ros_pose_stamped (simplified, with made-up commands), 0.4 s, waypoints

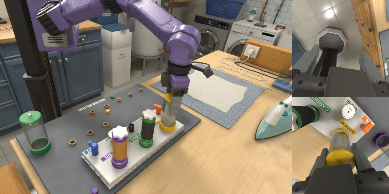R 468 -655 146, 0 -1 -100, 11 99 -1, 55. L 417 -75 247, 0 0 -100, 0 -100 0, 94. Base. Camera 244 -1114 509, 23 79 -56, 97 -22 8
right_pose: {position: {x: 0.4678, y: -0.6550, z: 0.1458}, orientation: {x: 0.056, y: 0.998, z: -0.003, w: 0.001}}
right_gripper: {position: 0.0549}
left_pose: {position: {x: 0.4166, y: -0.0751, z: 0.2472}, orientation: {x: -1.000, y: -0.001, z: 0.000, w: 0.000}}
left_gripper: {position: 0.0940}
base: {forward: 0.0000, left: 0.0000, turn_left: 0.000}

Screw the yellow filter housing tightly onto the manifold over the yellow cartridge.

right_pose: {position: {x: 0.4683, y: -0.6544, z: 0.1456}, orientation: {x: 0.051, y: 0.999, z: -0.001, w: -0.001}}
right_gripper: {position: 0.0688}
left_pose: {position: {x: 0.4170, y: -0.0745, z: 0.2472}, orientation: {x: -1.000, y: -0.001, z: 0.001, w: 0.000}}
